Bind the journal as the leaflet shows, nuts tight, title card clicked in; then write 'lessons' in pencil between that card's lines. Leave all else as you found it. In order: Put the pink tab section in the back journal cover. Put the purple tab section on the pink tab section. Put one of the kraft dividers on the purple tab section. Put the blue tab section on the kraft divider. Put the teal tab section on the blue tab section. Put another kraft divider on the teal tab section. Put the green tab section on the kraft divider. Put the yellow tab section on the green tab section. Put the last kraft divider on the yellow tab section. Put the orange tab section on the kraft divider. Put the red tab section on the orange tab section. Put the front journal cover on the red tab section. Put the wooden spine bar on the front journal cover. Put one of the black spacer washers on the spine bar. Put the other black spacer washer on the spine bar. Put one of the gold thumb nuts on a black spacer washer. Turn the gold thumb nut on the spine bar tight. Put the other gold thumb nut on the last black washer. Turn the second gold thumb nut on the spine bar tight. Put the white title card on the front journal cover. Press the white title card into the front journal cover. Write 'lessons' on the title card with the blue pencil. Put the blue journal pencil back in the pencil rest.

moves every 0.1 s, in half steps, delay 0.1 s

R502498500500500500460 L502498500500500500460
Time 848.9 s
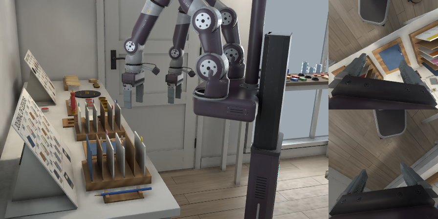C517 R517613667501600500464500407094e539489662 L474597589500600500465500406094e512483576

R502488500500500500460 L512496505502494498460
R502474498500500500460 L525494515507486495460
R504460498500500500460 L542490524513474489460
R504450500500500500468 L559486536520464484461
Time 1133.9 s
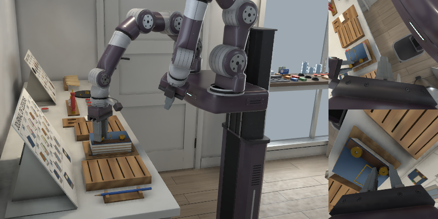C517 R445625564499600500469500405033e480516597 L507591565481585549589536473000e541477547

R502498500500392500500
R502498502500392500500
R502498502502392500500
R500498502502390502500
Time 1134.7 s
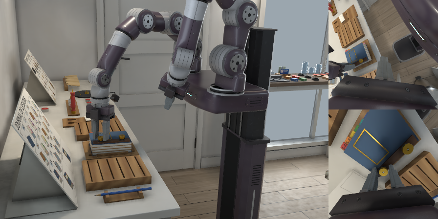C517 R445625564500600500597500475033e480516597 L507591565481585549589536473000e541477547

R502498502500390502500
R502498502500390502500
R502498502502390502500
R500498502502390502500
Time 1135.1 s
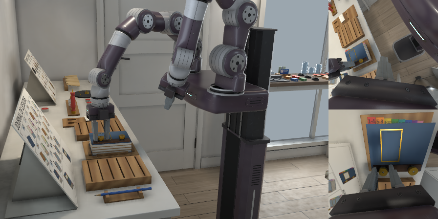C517 R445625564500600500585500552033e480516597 L507591565481585549589536473000e541477547

R502498500500390500500
R502498502500390500500
R502500502500392500500
R502500502500392502500
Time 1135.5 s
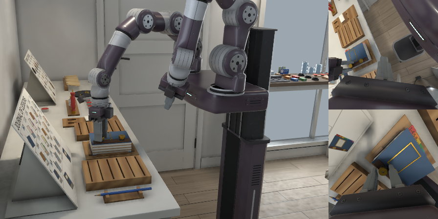C517 R445625564500600500520500598033e480516597 L507591565481585549589536473000e541477547

R500498502500402502500
R502498502500440500500
hold
hold
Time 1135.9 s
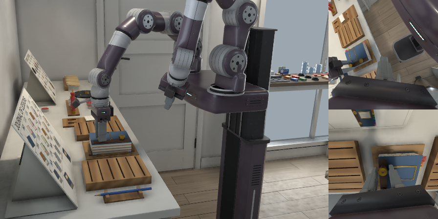C517 R445625564500600500456500590033e480516597 L507591565481585549589536473000e541477547

R500498502500500500475
hold
hold
hold
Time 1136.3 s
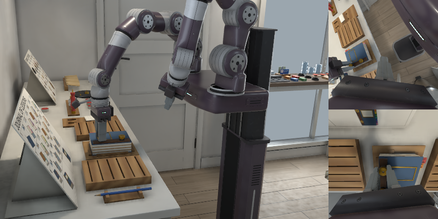C517 R445625564500600500454500589022e480516597 L507591565481585549589536473000e541477547

hold
R500498502498530500500
R500498502498572500500
R500498502500600500500
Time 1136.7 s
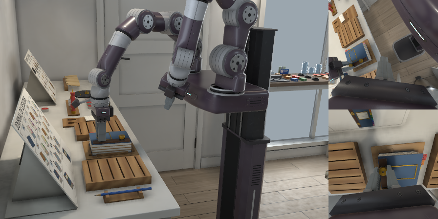C517 R445625564500600500468500595022e479516597 L507591565481585549589536473000e540478547

R500498502500610500500
R500498502498610500500
R500498504498612500500
R500498504498610500500
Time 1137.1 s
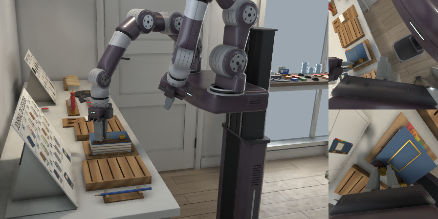C517 R445625563500600500546500589022e480516597 L507591565481585549589536473000e540478547

R502498504500612500500
R502498504500612500500
R502498504498610500500
R502498504498610500500
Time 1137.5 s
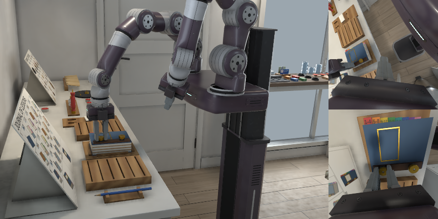C517 R445625563500600500596500528022e480516597 L507591565481585549589536473000e541477547

R502498504500612500500
R502498504500610498500
R502498504500610498500
R502498504498610498500
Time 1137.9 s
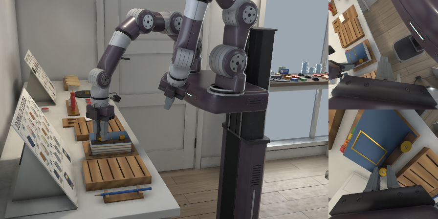C517 R445625563499600500586500449022e480516597 L507591565481585549589536473000e541477548

R502498504498610498500
R502498504500608498500
R504498504500610498500
R504498504498610500500
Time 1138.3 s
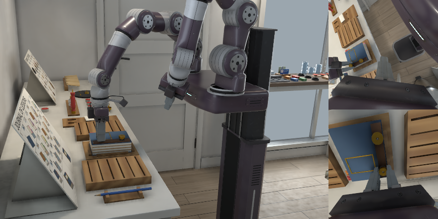C517 R445625563500600500521500402022e480516597 L507591565481585549589536473000e541477548

R504498502498608500500
R502498502498608500500
R502498502498610498500
R502498502498610498500
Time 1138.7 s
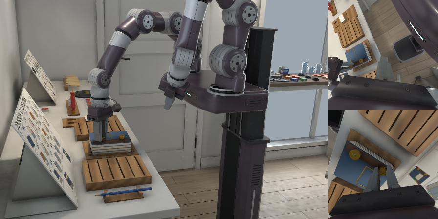C517 R445625564500600500444500417022e480516597 L507591565481585549589536473000e541477548

R502498502498608500500
R502498502500610500500
R502498502500610500500
R502498502500608500500
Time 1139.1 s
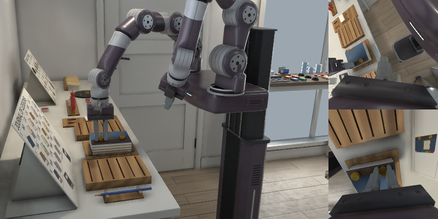C517 R445625564500600500401500484022e479516597 L507591565481585549589536473000e541477548

R502498502500610500500
R502498502500580500500
R500498502500538500500
hold
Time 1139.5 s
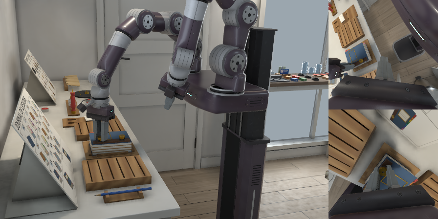C517 R445625564500600500412500548022e480516597 L507591565481585549589536473000e541477547

hold
R500498502500500500515
R500498502500500500511
hold
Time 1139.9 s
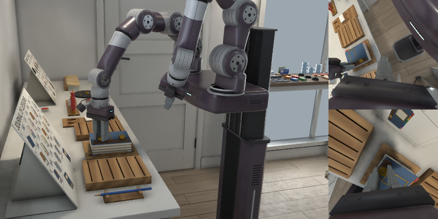C517 R445625564500600500413500549036e479516597 L507591565481585549589536473000e540478547

hold
R504498502498490500500
R504498502500450500500
R502498502500412502500
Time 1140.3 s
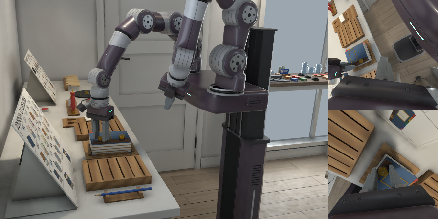C517 R445625564500600500410500543033e479516597 L507591565481585549589536473000e541477547

R500498500500392502500
R502498502500390500500
R502498502500390500500
R502498502500392500500
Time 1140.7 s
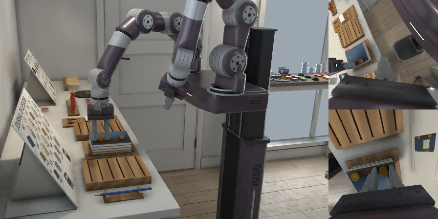C517 R445625564500600500406500466033e480516597 L507591565481585549589536473000e541477547

R502498502500392500500
R502498502500392500500
R502498502500392502500
R502498502500392502500
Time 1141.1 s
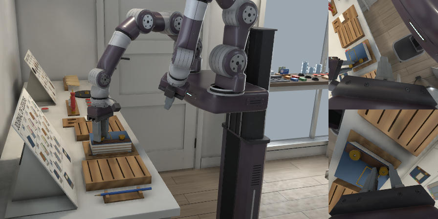C517 R445625564500600500459500409033e479516597 L507591565481585549589536473000e541477547

R502498502502390500500
R500498502502390500500
R500498500500390500500
R502498500500390502500
